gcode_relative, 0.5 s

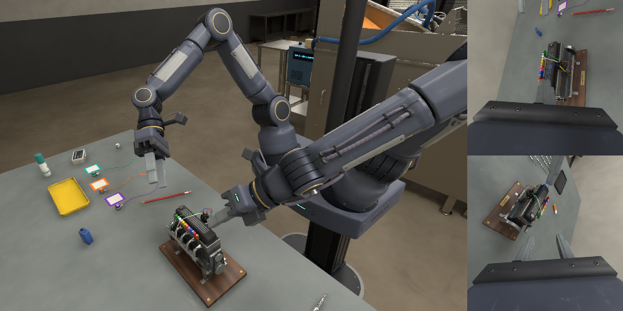R 552 -96 1064, 31 72 -62, 48 44 76, 45. L 504 75 1029, 58 -52 -63, -78 -12 -62, 0. Base. Camera 711 436 1461, -50 -68 -54, -79 61 -3

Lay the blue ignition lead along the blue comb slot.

T2 G91 G1 X25.5 Y-5.7 Z4.1 A7.9 B-5.2 C-18.4 S0.0
